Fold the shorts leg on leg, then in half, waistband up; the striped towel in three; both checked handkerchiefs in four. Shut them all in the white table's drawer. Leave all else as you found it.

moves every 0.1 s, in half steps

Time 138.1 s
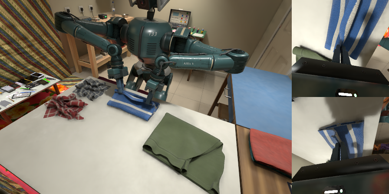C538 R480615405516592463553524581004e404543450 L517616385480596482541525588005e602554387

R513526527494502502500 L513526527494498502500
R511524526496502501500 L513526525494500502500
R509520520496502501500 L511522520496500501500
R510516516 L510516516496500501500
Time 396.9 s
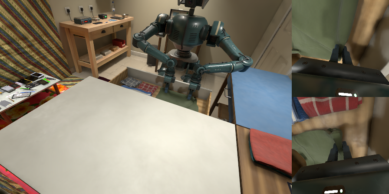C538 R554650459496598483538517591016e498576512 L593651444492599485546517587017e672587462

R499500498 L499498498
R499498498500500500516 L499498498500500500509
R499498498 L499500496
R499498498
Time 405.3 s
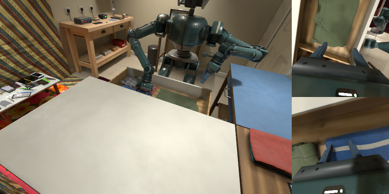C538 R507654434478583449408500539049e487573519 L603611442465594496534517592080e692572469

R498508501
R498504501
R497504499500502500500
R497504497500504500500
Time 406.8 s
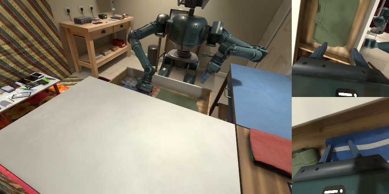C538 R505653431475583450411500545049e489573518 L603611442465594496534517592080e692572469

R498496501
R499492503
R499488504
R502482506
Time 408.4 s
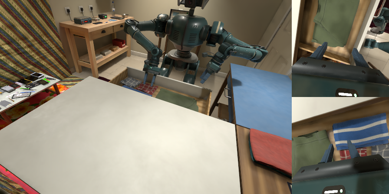C538 R519628448480589459410500543043e482557524 L602611442465594496534517592080e692572469

R545478552509498495500
R543486553509498497500
R545492552511498496500
R548496554511498494496
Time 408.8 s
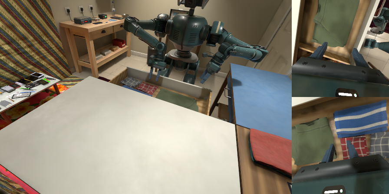C538 R528625459483592464409500542039e482553524 L602611442465594496534517592080e692572469

R548500555511500494500
R548500560511500496500
R550498559511498496500
R550498561511498494497
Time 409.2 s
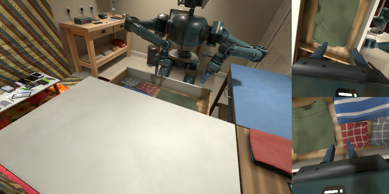C538 R538624471487595471409500541035e483553523 L602611442465594496534517592080e692572469

R550498561511498494500
R548500562513498496500e516494484
R543500557511498496500
R540502556511498496500
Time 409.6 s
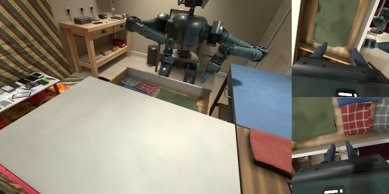C538 R548624484490597479408500540032e486552520 L602611442465594496534517592080e692572469

R536504557509498495500
R534508558505500496497
R533518559504500499500
R532528557
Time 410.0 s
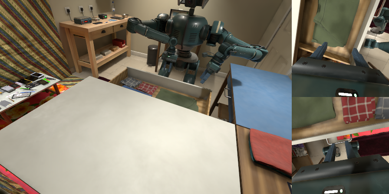C538 R556626496493598483408500539029e488554518 L602611442465594496534517592080e692572469

R527534548502500499500
R519538536
R511542521
R506544511498500501500
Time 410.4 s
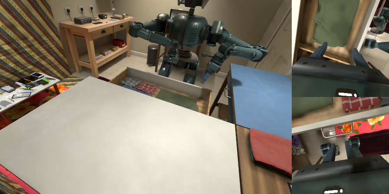C538 R560634504493598484408500539029e492560514 L602611442465594496534517592080e692572469

R501544504496500501500
R501544502494500502500
R501542502494500502500
R501540502
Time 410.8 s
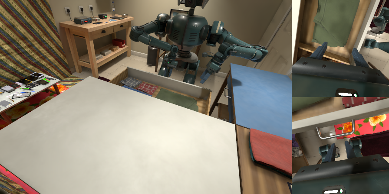C538 R560643504491598480408500539029e494566513 L602611442465594496534517592080e692572469

R500536500496500501500
R500532500
R500526500
R500520500498500501500
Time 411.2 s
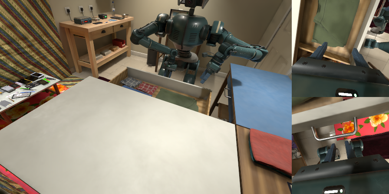C538 R560650504491597479408500539029e495571513 L602611442465594496534517592080e692572469

R500514500
R500508500
hold
hold
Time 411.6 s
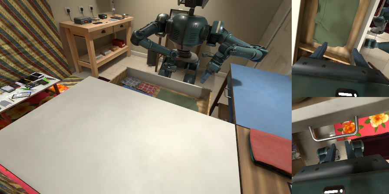C538 R560652504490597478408500539029e496572512 L602611442465594496534517592080e692572469

hold
R500502500
R499504498
R498504494
R497502492498500501500
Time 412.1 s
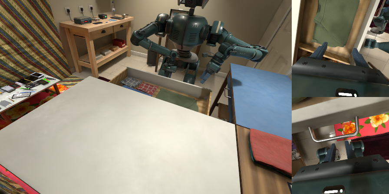C538 R560653504490597478408500539029e495573513 L602611442465594496534517592080e692572469

R494500489
R494500487498500501500
R492500484498500501500
R492500482496500501500
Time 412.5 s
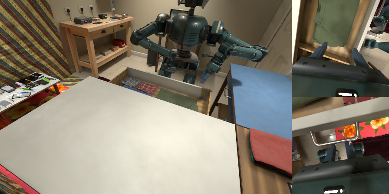C538 R559653501490597476408500539029e495572513 L602611442465594496534517592080e692572469

R490500478e497486499
R488500472496500501500
R483500462495500504500
R481500456493500504500
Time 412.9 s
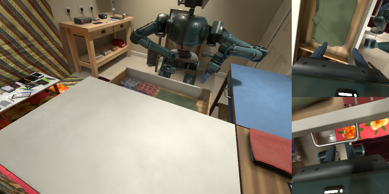C538 R557653498489596476408500539030e495570513 L603611442465594496534517592080e692572469

R480500452491500503500
R479500450
R478500448491498503500
R478500446
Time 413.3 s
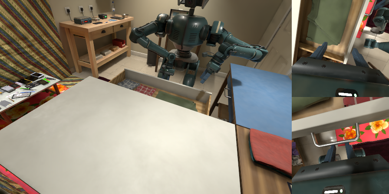C538 R554653490488595472408500540030e493569513 L602611442465594496534517592080e692572469

R477500444491498503500
R477500444491500503500
R478500446491498503500
R477500444491498505500
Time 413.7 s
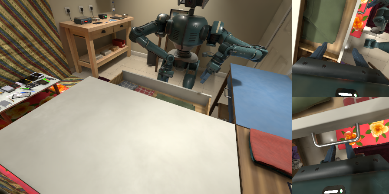C538 R550653482487594469408500539030e493568514 L603611442465594496534517592080e692572469

R477500444491498503500
R477498444491498503500
R477498444491498503500
R477498444491500503500
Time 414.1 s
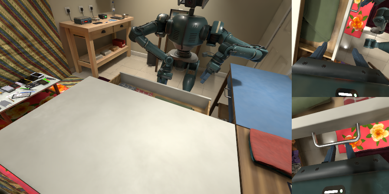C538 R547653475485593466408500539030e492567514 L602611442465594496534517592080e692572469

R478498446491500503500
R478498446491498503500
R478496446491498505500
R478496446491498505500
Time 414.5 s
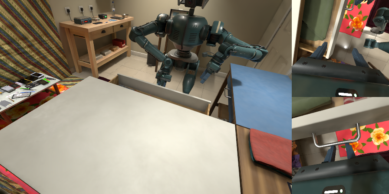C538 R543654466483591462408499540030e493567514 L602611442465594496534517592080e692572469

R477496444491498503500
R479496446491498503500
R477496444491498503500
R479496446491498503500
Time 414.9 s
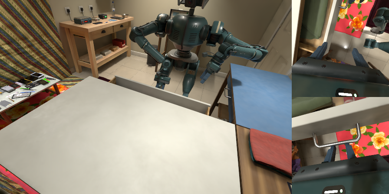C538 R540654459482589459408500540030e493567513 L602611442465594496534517592080e692572469

R478496446491498503500
R479496446491498503500
R479496446491498503500
R478494446
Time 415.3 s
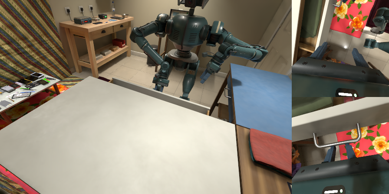C538 R536654450480587455408500540030e495568512 L602611442465594496534517592080e692572469

R478494446492498503500
R477494444491498505500
R479494446491498505500
R479494446491498503500
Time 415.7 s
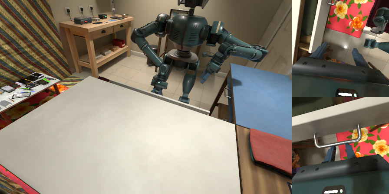C538 R532654442479585453408500540030e496569511 L602611442465594496534517592080e692572469

R478492446491498503500
R478492446491498503500
R480492448
R481492450493498504500
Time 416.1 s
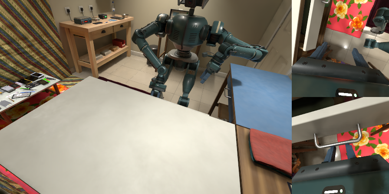C538 R529655434478584450409500540030e498570510 L602611442465594496534517592080e692572469

R482492453
R483492455
R484492459
R485492461
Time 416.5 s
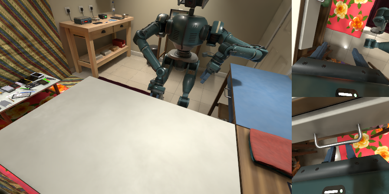C538 R526655428477583449409500540030e501571509 L602611442465594496534517592080e692572469

R486490465
R488490466
R489490468
R490490472
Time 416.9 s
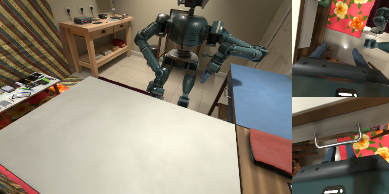C538 R524655424477583449409500540030e503572508 L602611442465594496534517592080e692572469

R492490475
R493490479
R494490481
R496490482
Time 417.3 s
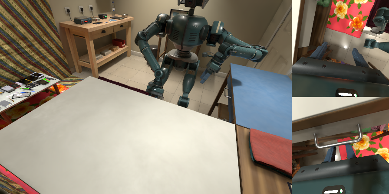C538 R523655423477583449409500540030e504573507 L602611442465594496534517592080e692572469

hold
hold
R497490486496496501500
hold
hold
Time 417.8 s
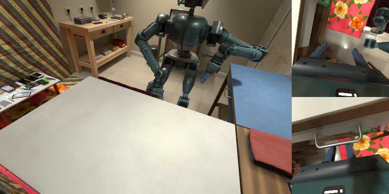C538 R523655422477583449408500540030e504573507 L602611442465594496534517592080e692572469

hold
R497490484
R496490482
R495490480
R495490480
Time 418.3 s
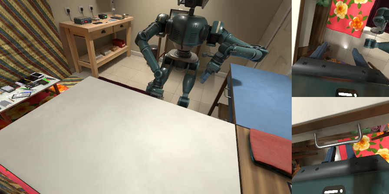C538 R523655421477583449408500540030e504573507 L602611442465594496534517592080e692572469

R496490482
R496490482496498501500
hold
R494490483
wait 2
R495490485
R496490489496498501503 L500500500502500499503
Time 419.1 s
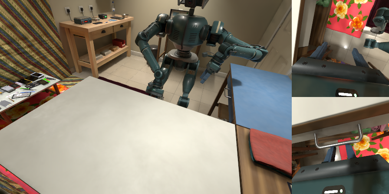C538 R523655421477583449408500540030e505573507 L602611442465594496534517592080e692572469

R501488496
R500488506
R506486519 L500500500
R510488530498498501505 L500500500498500501506
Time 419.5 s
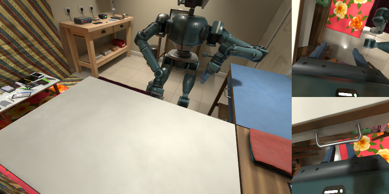C538 R524653422477582447408500540033e503572508 L602611442465594496534516593083e692572469

R513494540e480480509
R514494542502500499508 L500500500500498500503
R515492545
R514490546504504499512 L500500500500500500503
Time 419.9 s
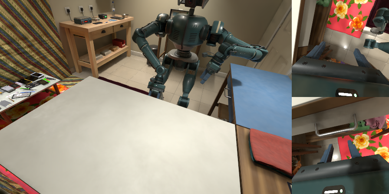C538 R527652431478582447408500539046e498568510 L602611442465594496533517593092e692572469

R510482549506506498500
R507476552508508497515 L500500500500500500504
R502470556508508497500
R498464558507508496514 L500500500500500500503
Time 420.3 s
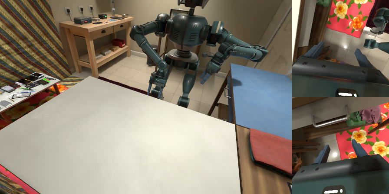C538 R528647442477585452410500544070e494564513 L602611442465594496533517593099e692572469

R495456559507508496500
R492452564509508497514 L500500500500500500503
R489446567509508497500
R486442566508508497513 L500500500500500500503
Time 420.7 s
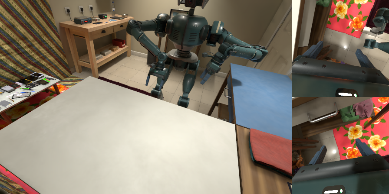C538 R527638453477587457412500548092e486556519 L602611442465594496534517593105e692572469

R486440564507508496500
R485444560507508496507
R486452551506506498500
R489460542506504498500
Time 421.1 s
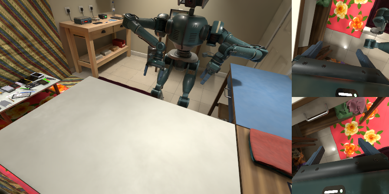C538 R524626466477590462415501553108e480549528 L602611442465594496534517593108e692572469

R493474528
R495484516502502499500
R498492507
hold
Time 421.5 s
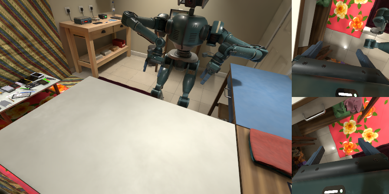C538 R523621472477591464416500555108e478546532 L602611442465594496534517593108e692572469

hold
hold
hold
hold
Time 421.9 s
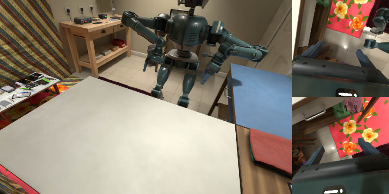C538 R523621472477591464416500555108e478546531 L602611442465594496534517593108e692572469

hold
hold
hold
hold
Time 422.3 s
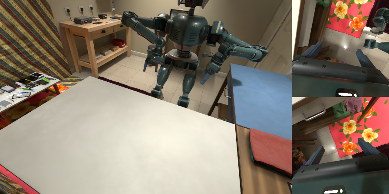C538 R523621472477591464416500555108e478546531 L602611442465594496534517593108e692572469

done
